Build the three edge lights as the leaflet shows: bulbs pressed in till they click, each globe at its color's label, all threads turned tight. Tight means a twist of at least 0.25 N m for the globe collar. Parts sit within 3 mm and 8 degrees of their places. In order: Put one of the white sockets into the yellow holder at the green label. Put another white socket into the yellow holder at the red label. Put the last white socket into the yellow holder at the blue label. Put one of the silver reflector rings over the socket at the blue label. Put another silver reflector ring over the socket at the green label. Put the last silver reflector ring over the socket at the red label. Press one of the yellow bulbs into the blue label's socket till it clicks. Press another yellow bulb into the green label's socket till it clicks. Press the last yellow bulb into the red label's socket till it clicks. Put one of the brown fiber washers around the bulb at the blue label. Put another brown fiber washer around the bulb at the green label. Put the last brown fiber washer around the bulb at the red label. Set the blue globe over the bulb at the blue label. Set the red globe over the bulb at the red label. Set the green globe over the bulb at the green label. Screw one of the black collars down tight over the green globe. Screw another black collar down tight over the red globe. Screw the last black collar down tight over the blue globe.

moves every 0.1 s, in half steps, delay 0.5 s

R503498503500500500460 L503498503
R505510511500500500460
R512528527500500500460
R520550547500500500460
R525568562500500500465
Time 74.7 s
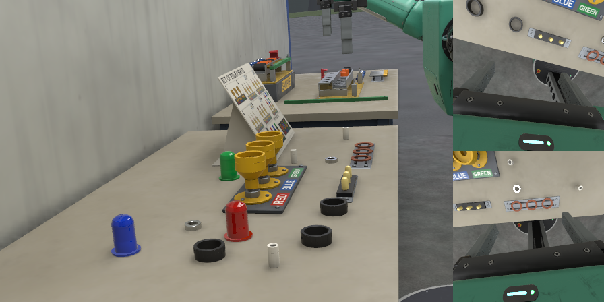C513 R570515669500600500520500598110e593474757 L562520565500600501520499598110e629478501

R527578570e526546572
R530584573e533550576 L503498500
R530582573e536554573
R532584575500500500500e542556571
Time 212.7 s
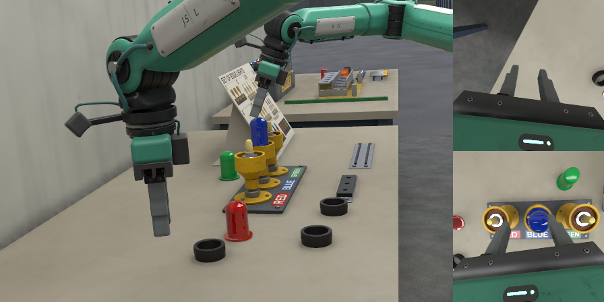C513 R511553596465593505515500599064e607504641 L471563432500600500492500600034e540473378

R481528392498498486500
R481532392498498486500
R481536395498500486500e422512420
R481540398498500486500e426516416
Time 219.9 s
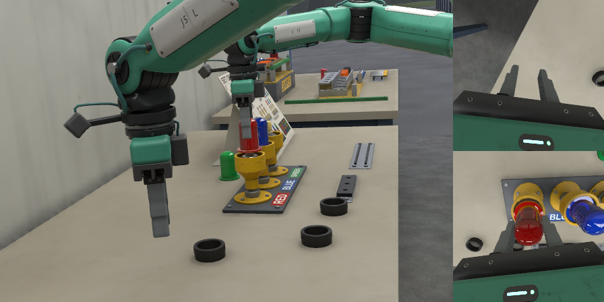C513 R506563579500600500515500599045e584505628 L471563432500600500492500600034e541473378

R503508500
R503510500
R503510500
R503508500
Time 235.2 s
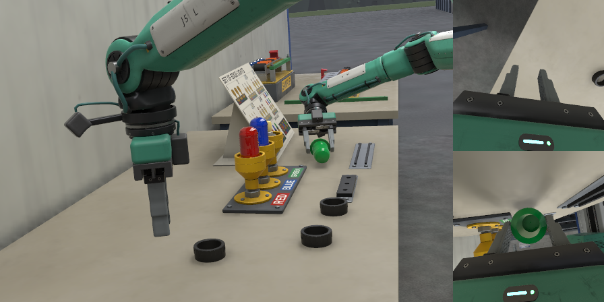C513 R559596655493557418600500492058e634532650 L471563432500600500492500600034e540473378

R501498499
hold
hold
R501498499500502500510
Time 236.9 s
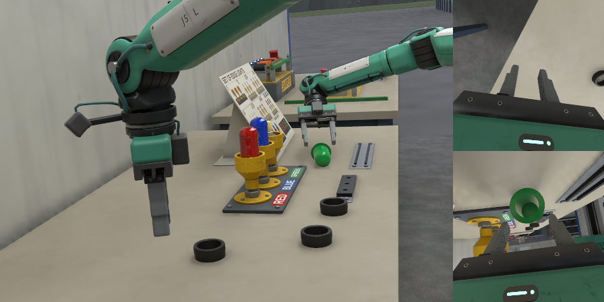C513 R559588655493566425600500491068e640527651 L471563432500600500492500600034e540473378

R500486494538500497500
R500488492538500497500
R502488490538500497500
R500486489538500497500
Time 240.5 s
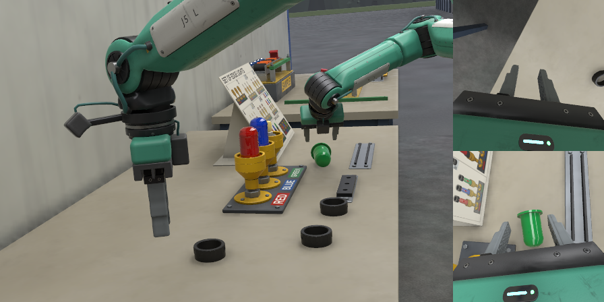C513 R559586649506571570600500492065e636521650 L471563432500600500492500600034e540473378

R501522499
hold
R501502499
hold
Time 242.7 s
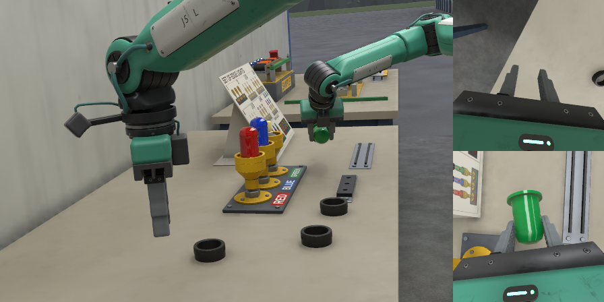C513 R559583647504584553600500492044e642519651 L471563432500600500492500600034e540473378

R482442484462500503500
R475444482462500503500
R464452479462500503500
R454462477460500502500
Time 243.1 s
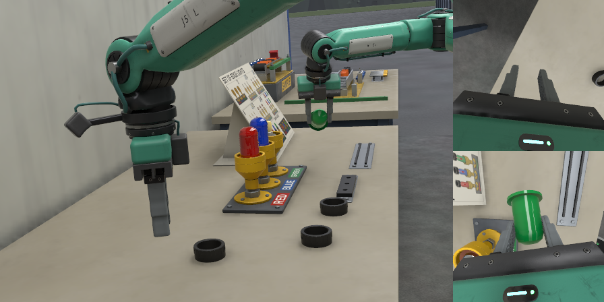C513 R557569645502597523600500492044e647517651 L471563432500600500492500600034e540473378

R448472474460500502500e449484496
R446476474462500503500e448486494
R443478474462502503500e444494493
R443480474460502504500e441504492
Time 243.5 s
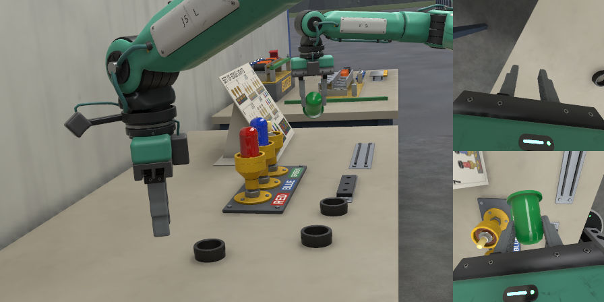C513 R553557641499600495600500492044e644515651 L471563432500600500492500600034e540473378

R443484474460500504500
R444486476462500503500
R444498476462500503500
R448512477462500503500
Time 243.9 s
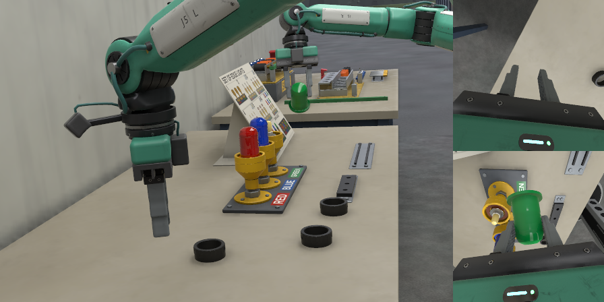C513 R543552637498596471600500492044e636513650 L471564432500600500492500600034e540473378

R465530481462500503500
R482542487465500503500
R493552493477500502500
R499552496
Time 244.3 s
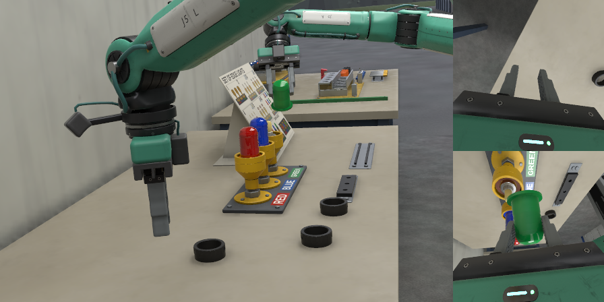C513 R530549632496583445600500492044e624514648 L471563432500600500492500600034e541473378

R503530497
R504510499501502501500
hold
hold
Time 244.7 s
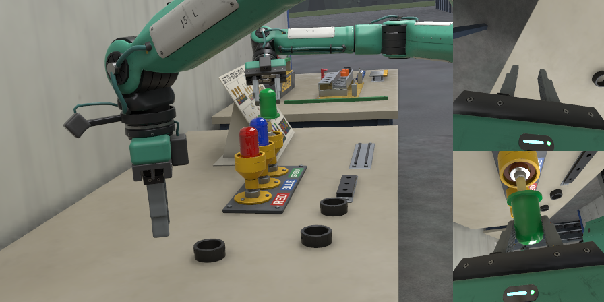C513 R522554629494565424600500492044e615521646 L471564432500600500492500600034e541473378

hold
R500498500
R500500500
R501504499
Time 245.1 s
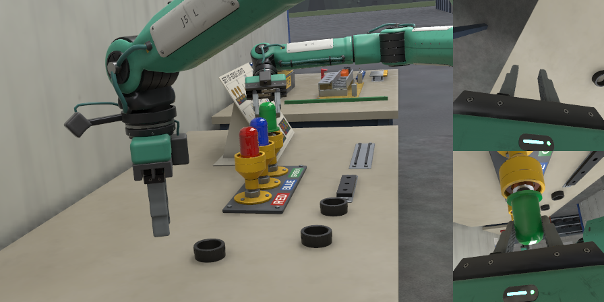C513 R522562628493562422600500492044e615525646 L471563432500600500492500600034e541473378

R503508497
R501508499
R501508499
R501508499
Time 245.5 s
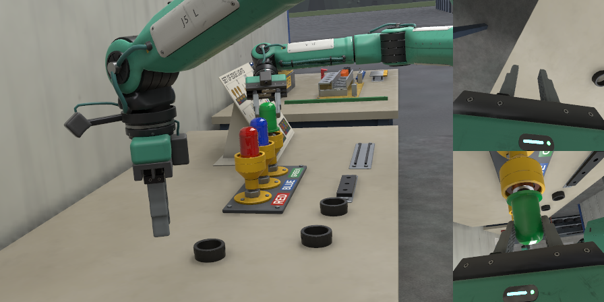C513 R521562629493562422600500492044e615525646 L471563432500600500492500600034e541473378

R503508497
R501508499
R501508499
R501508499
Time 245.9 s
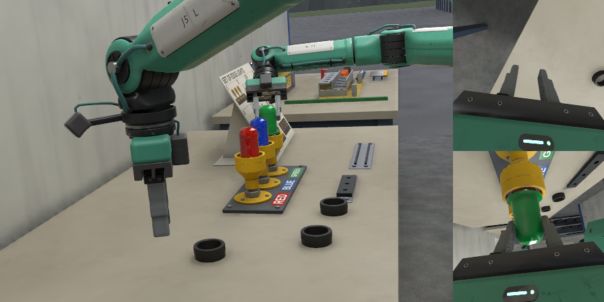C513 R521564629493562422600500492044e615525646 L471563432500600500492500600034e541473378

R503506497
hold
hold
hold
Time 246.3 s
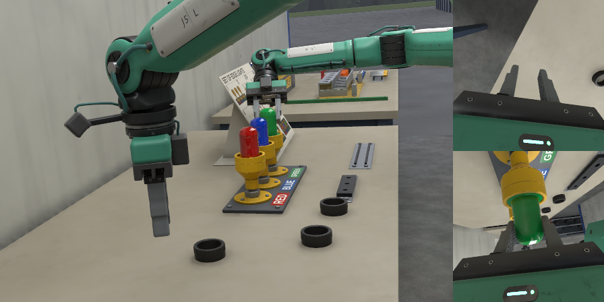C513 R521566629493562422600500492044e615526646 L471563432500600500492500600034e541473378

R501498499500500500500
hold
hold
hold
R501498499501500501530
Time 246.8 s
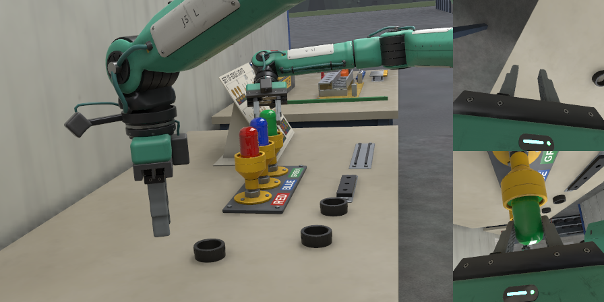C513 R521567628493562422600500492044e615527646 L471563432500600500492500600034e540473378

hold
R501498499500500500500
hold
R503490497
R504470499
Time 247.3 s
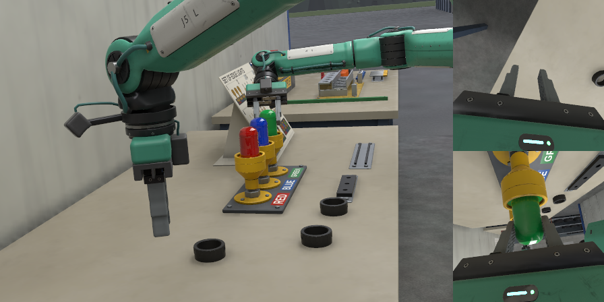C513 R521567628493562422600500492046e615527646 L471563432500600500492500600034e541473378

R504450496503498500500
R506438492507494502500
R511436476511490503500
R520446448517484506500
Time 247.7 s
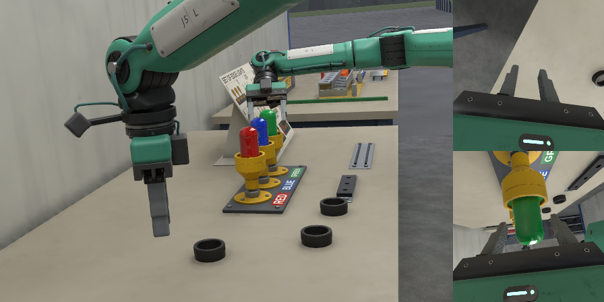C513 R521567628493562422600500492074e615527646 L471563432500600500492500600034e541473378

R529462423521480508500
R536478406522478509500e518480505
R540490399522478509500e514478503
R540500397522478509500
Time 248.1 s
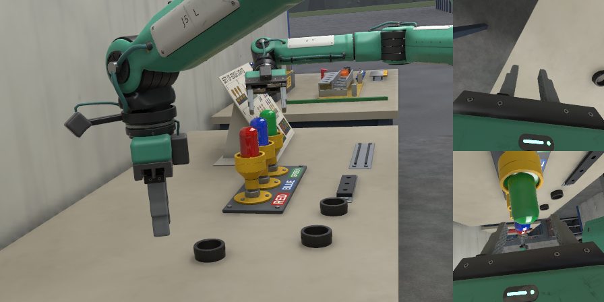C513 R522555627495565424600502495074e616522646 L471563432500600500492500600034e541473378

R540506397525478509500
R540508397525476509500
R539512398522476509500
R539516398522476509500
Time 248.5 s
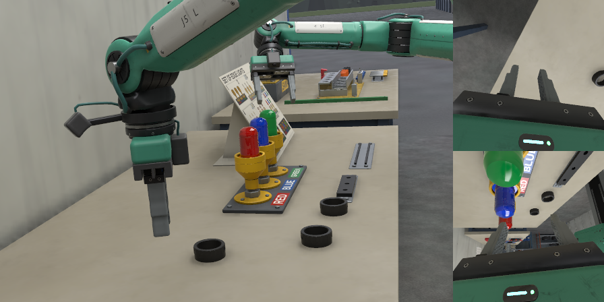C513 R529550609502576435599507511074e620518648 L471563432500600500492500600034e540473378

R537520399524478508500e461484487
R537524402524478508500e450482481
R536532403524476511500e444484478
R534548411524476511500
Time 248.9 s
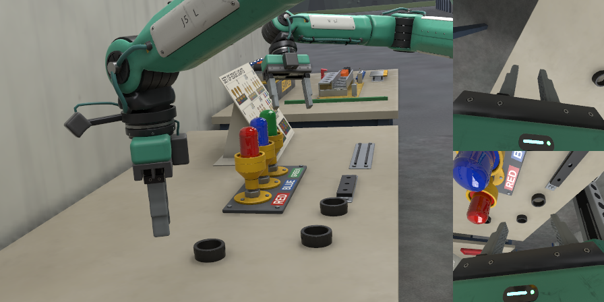C513 R536552590505586449596510527074e620516648 L471563432500600500492500600034e541473378

R528564422522478509500
R523584440524478508500
R517596457524478508500
R514602474522478509500e442524467
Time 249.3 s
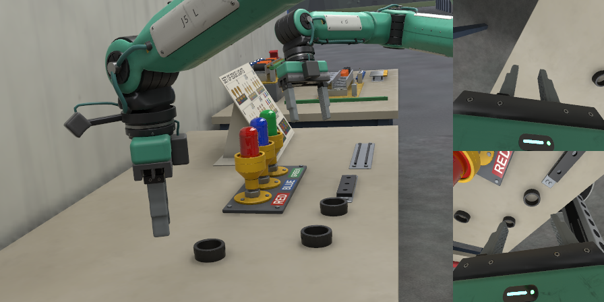C513 R544558566507595468588509546074e610512644 L471564432500600500492500600034e540473378

R509596486520480509500e454522474
R504576496517484509500e464526476
R503552500513488505500e476522487
R501526501e489514494
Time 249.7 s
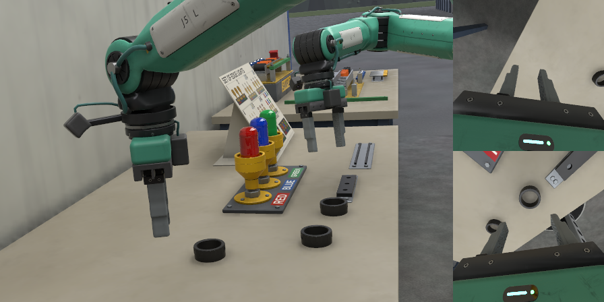C513 R548572554505599484580506559074e600513639 L471563432500600500492500600034e541473378

Re497500500
Le496502504
hold
hold
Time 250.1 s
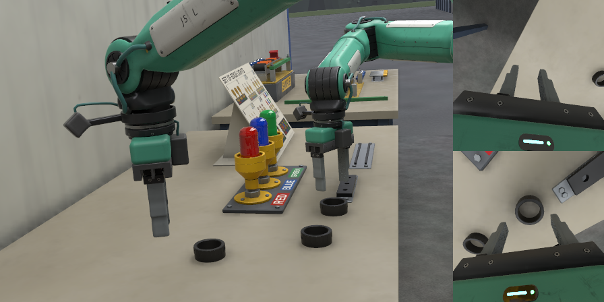C513 R549591551500600499571501570074e590518634 L471564432500600500492500600034e540473378

R503510503
R504526504
R504534504e496514496
R503534500
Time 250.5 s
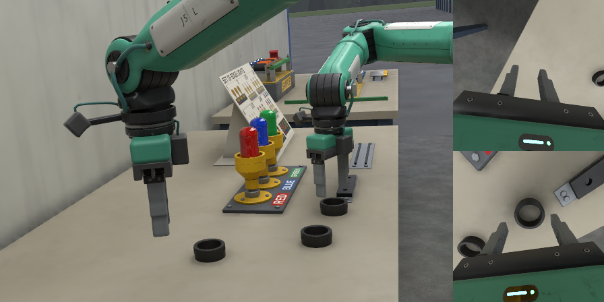C513 R549593551500600500570500571074e588520633 L471564432500600500492500600034e540473378

R501528499
R503520500
hold
R503502500
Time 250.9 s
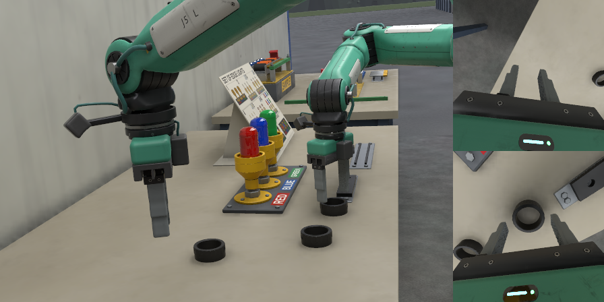C513 R549597552501600500570500571074e588522633 L471563432500600500492500600034e541473378

hold
hold
R503498500501500501481
hold
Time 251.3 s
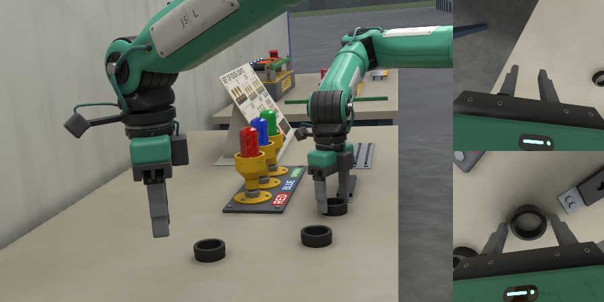C513 R549602552501600500570500571074e588524633 L471564432500600500492500600034e541473378

hold
hold
R500486503
R498464510499498501497
R494438525499496501500
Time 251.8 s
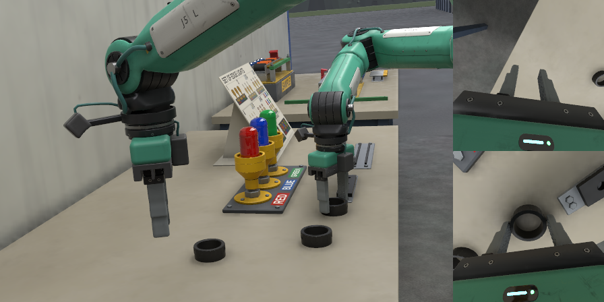C513 R549602552500600501570500571058e587524632 L471564432500600500492500600034e541473378

R486422546500494500500
R478418567500494500500
R473422580500494500500e554462529
R472428587500494500500e554466526
R470432591500494500500
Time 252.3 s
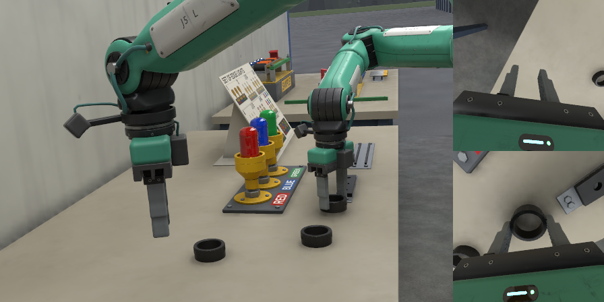C513 R548597553500600500570500572058e590521634 L471564432500600500492500600034e541473378

R469436595501494499500
R469438595501492499500
R469442592500492500500
R469442595501494501500
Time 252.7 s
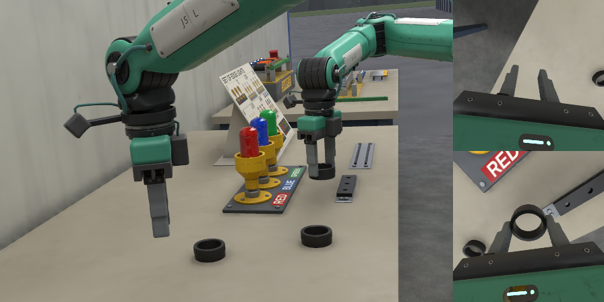C513 R544581567500600500566500575058e602513640 L471563432500600500492500600034e540473378

R466444598501494501500
R467448599501494501500e513484502
R466452601500492500500
R466456601500492500500
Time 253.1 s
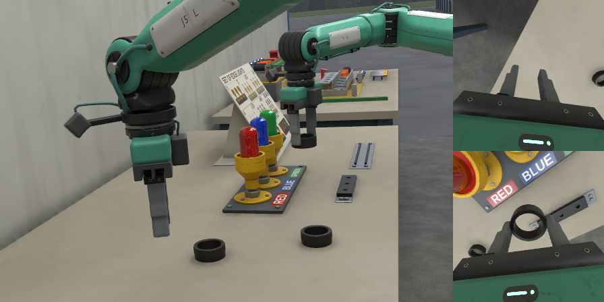C513 R537568587500600500562500578058e611510644 L471563432500600500492500600034e540473378

R467468597503494500500
R470482588503496500500
R475504567501496501500
R486524541501496501500
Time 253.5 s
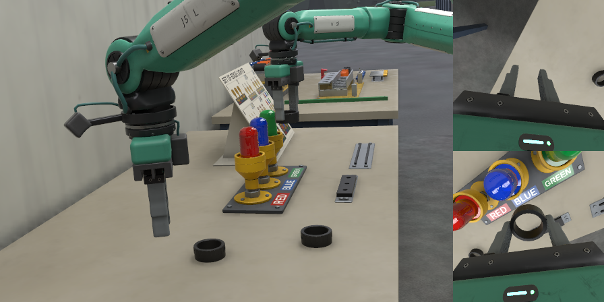C513 R531558605500600500559500581058e615508645 L471563432500600500492500600034e540473378

R495526518
R500514506
hold
hold
